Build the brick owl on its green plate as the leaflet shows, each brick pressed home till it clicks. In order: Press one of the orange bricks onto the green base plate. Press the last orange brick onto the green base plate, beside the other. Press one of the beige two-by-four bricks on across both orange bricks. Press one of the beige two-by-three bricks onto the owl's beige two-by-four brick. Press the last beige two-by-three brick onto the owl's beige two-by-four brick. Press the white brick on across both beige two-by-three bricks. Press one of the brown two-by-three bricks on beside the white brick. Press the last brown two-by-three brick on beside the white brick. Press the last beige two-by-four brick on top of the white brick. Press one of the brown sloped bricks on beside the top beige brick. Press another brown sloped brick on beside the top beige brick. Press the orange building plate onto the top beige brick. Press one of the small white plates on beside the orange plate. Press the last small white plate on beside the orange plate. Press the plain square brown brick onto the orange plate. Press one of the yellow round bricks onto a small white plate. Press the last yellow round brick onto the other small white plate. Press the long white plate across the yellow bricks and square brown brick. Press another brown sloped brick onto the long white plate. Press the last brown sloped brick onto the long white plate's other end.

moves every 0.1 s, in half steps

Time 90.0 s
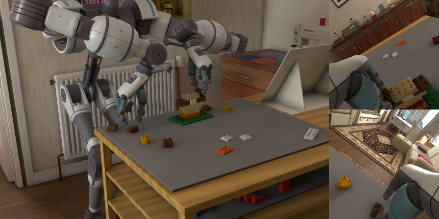C519 R466624588500600500418500443022t521528654i522588655m508554593e391524577 L531606628501600498440502580012t521464653i523419655m509444579e584583738

L497508497499498502500
R502504501 L498508499
R500504500498502499500 L500506500
R500506500 L500506500
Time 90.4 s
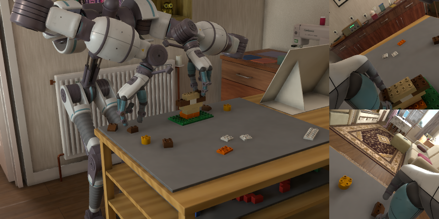C519 R467625588500600500418500443022t521528654i522588655m508554593e391524577 L531608627501600498439502579012t521464653i523419655m509444579e584584738

L500512500
L500518500
R500506500 L500524500
R501512498 L500528500
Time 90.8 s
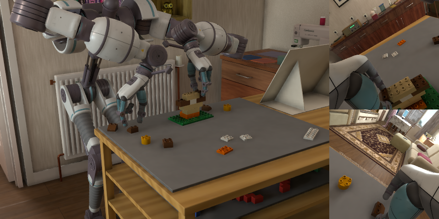C519 R466625588500600499417500444022t521528654i522588655m508554593e391525577 L531608627501600497439503579012t521464653i523419654m509444579e584584739

R503520497 L500528500
R501522498 L500520500
R501522498 L501512498
R501516498 L501504498
